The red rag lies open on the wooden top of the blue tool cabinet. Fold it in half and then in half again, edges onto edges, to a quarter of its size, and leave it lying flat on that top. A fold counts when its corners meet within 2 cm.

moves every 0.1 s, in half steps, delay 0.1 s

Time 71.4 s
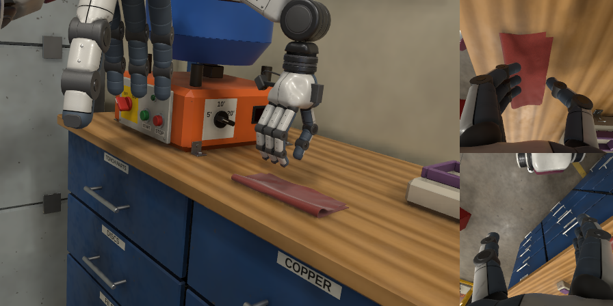C515 R479515347500600500508500600126t500425645i523574647m500574647r477574647e429429291 L533554461500600500576500565043t500526645i523466646m500466647r477466647e465465491

L480522531494512508500e489526530
L476528540493516510500
L476528540493516510500
L478530534494514508500
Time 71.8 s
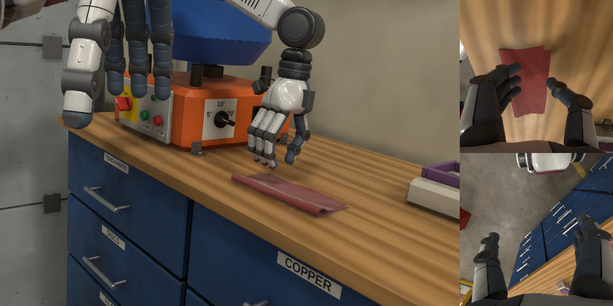C515 R479515347500600500508500600126t500425645i523574647m500574647r477574647e429429291 L528558468494600496582507557043t500526645i523466646m500466647r477466647e463471497

L486528522496510505500
L493526512498504504500
L497520503
L500518500
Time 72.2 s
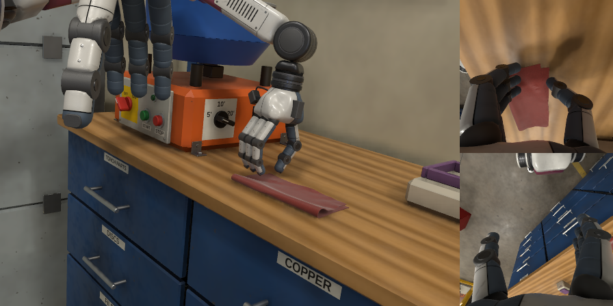C515 R479515347500600500508500600126t500425645i523574647m500574647r477574647e429429291 L526564472490599494585512552043t500526645i523466646m500466647r477466647e462474499

L500510500
L500508500
Lt500502501
hold
Lt500504502
